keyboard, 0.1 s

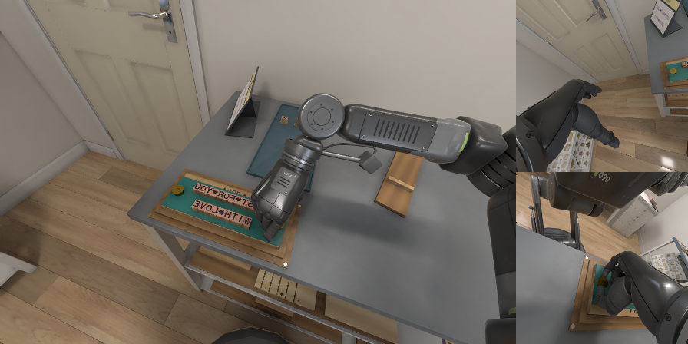R 60 380 192, 0 100 0, -57 0 -82, 9, tips 16 31 107, 18 65 109, 7 45 70, -10 42 62, -22 41 56. L -381 130 114, 0 100 0, 20 0 -98, 96, tips 15 12 123, 21 -106 124, 4 -106 125, -13 -107 122, -28 -104 102. Base. Head -12 35. Camera 406, 4 75 66, 100 -5 0

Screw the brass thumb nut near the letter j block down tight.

R> z3 thumb 0 -4 1 index 0 5 1
